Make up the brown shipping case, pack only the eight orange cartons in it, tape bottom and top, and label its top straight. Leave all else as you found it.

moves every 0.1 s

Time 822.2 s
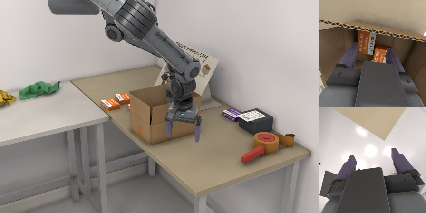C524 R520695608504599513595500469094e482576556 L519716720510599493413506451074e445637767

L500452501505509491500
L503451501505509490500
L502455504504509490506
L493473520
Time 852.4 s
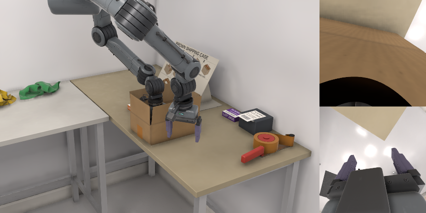C524 R520696608504599513595500469094e482576556 L494738705506599491415500447074e431640758

L510456506
L515457509
L515456509501503497500
L510454506503506494500
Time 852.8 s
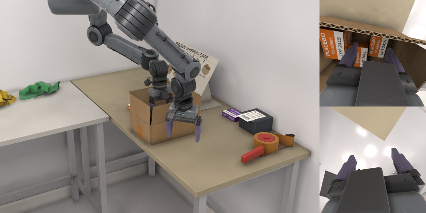C524 R520695608504599513595500469094e482576556 L499721708508599492414502449074e425640760

L505453504505508492500
L504452501505509490500
L503452501505509489500
L501455504504508490506
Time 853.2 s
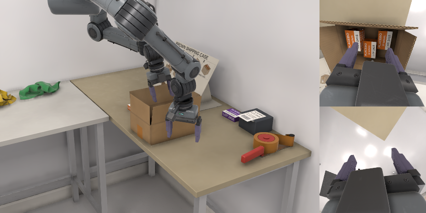C524 R520695608504599513595500469094e482576556 L501697709523597498410521463074e424637770

L493472521502505494500
L484491539
L478500548
L478500549
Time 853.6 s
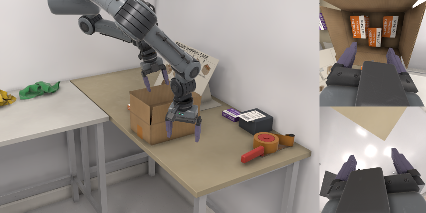C524 R520696608504599513595500469094e482576556 L494693726526596498409524465080e412632780

L479500548e460481514
L479500548
L479501548501500500500
L481503547
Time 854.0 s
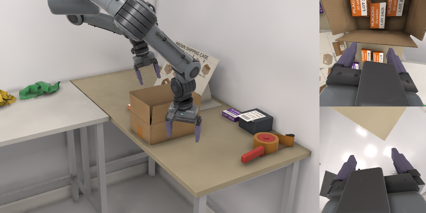C524 R520695608504599513595500469094e482576556 L484693747526596498409524466080e396622787

L482511542499498502500
L483521536498496504500e488487508
L485533529498495506500e496497500
L487541526497493508500
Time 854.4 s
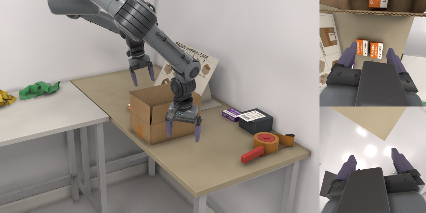C524 R520695608504599513595500469094e482576556 L476705763519598497410516459080e391616792

L488545524496492508500
L488545523496492508500
L488545522497492508500
L489542520497493507500
